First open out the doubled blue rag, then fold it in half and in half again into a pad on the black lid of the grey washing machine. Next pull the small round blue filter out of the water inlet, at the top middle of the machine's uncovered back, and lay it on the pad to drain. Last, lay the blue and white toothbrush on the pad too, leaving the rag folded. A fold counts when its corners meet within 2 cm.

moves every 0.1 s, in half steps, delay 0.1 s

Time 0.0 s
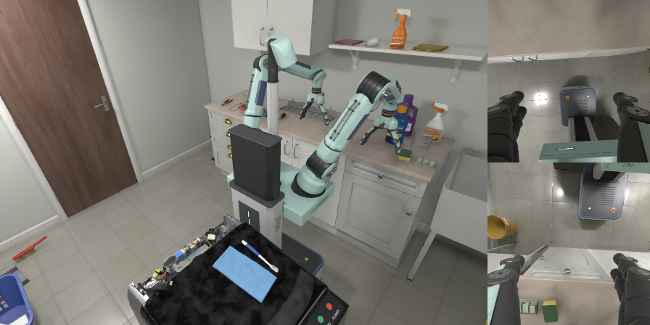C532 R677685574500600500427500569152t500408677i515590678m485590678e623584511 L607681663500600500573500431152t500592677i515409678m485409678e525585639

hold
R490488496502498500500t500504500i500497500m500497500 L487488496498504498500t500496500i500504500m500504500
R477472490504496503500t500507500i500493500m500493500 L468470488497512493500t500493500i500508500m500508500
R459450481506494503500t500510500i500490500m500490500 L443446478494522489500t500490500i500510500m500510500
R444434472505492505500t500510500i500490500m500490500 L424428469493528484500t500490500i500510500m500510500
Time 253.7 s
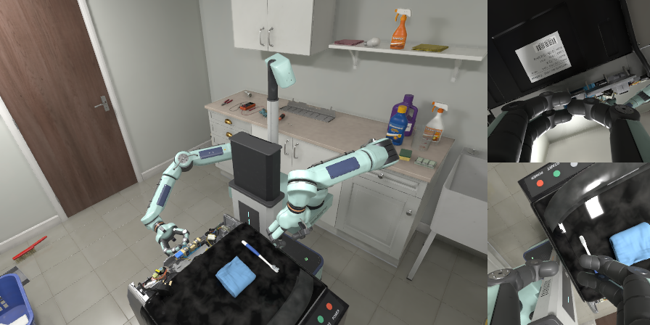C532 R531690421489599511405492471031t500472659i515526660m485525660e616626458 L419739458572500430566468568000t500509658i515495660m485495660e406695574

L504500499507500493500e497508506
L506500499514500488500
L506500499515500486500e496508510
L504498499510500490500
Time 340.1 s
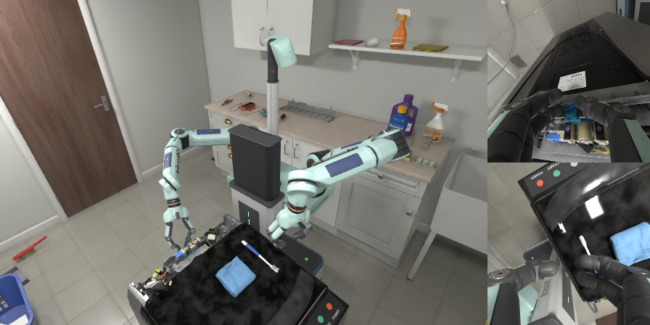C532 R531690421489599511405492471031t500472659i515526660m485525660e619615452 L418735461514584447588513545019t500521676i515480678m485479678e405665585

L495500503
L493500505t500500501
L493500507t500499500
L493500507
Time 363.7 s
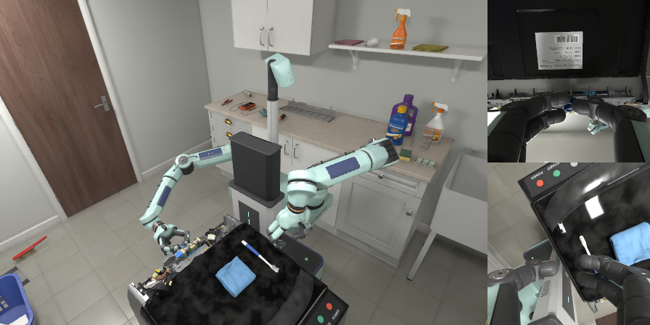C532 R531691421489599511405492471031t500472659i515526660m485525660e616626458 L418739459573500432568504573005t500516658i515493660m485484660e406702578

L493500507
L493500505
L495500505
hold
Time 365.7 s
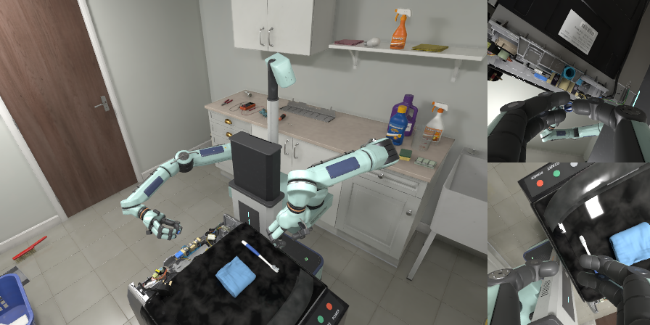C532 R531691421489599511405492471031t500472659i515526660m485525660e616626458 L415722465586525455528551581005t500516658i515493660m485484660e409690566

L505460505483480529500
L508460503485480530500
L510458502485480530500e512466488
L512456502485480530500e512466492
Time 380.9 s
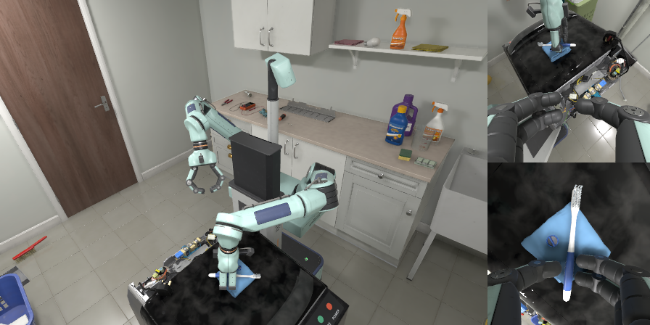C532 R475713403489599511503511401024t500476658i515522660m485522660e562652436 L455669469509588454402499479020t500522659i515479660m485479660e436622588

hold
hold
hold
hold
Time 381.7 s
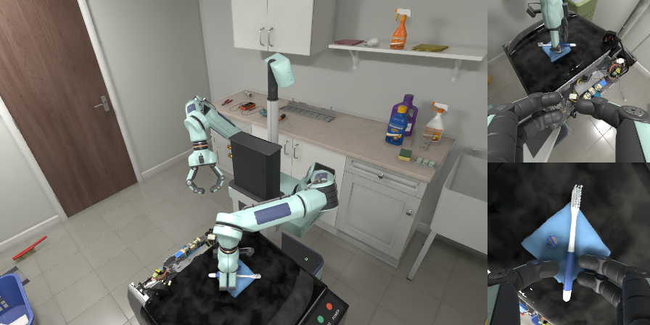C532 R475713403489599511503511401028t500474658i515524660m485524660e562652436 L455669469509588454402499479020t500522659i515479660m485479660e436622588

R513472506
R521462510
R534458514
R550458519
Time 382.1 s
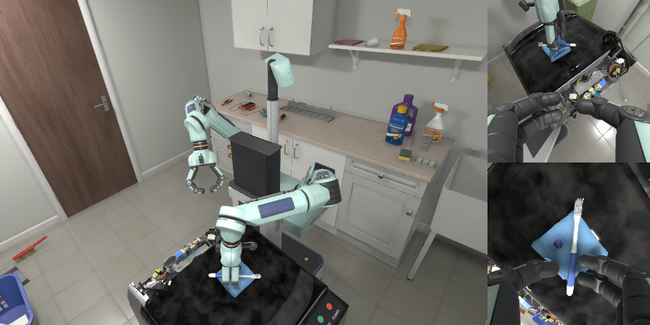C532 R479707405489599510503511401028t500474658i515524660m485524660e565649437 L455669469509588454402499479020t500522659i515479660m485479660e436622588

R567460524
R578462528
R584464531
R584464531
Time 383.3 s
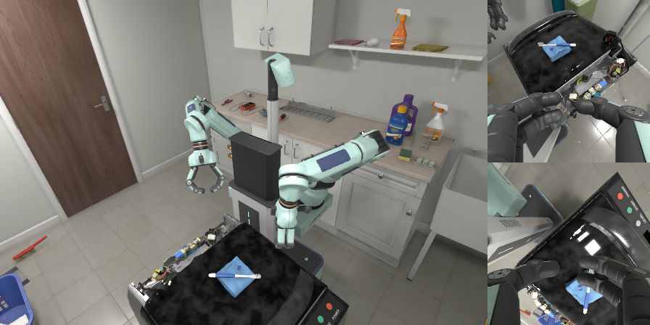C532 R525685422488599510503510401028t500474658i515524660m485524660e608620462 L455669469509588454402499479020t500522659i515479660m485479660e436622588

R504498501
hold
hold
hold
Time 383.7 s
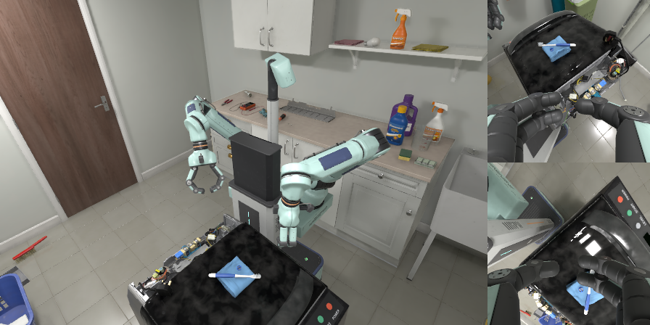C532 R526685422489599511503511401028t500474658i515524660m485524660e609619463 L455669469509588454402499479020t500522659i515479660m485479660e436622588

hold
hold
hold
hold
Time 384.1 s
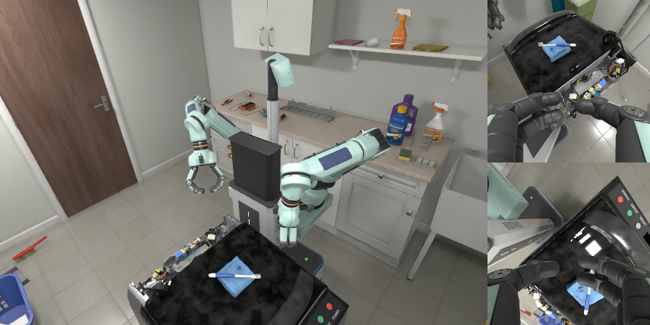C532 R526685422489599511503511401028t500474658i515524660m485524660e609619463 L455669469509588454402499479020t500522659i515479660m485479660e436622588

hold
hold
hold
hold
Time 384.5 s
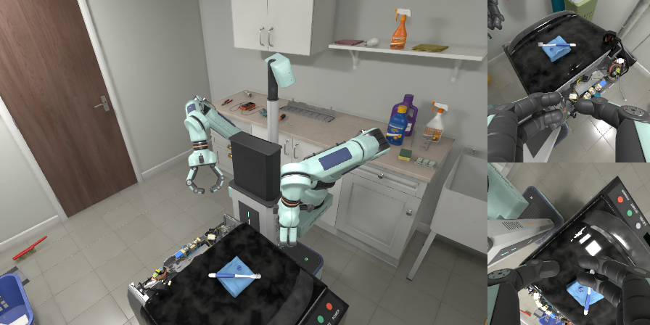C532 R526685422489599511503511401028t500474658i515524660m485524660e609619463 L455669469509588454402499479020t500522659i515479660m485479660e436622588

hold
hold
hold
hold
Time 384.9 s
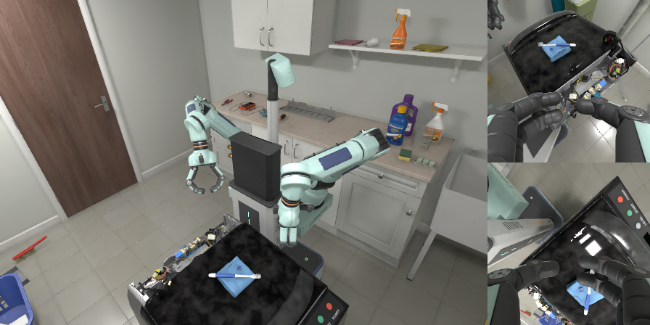C532 R526685422489599511503511401028t500474658i515524660m485524660e609619463 L455669469509588454402499479020t500522659i515479660m485479660e436622588

done
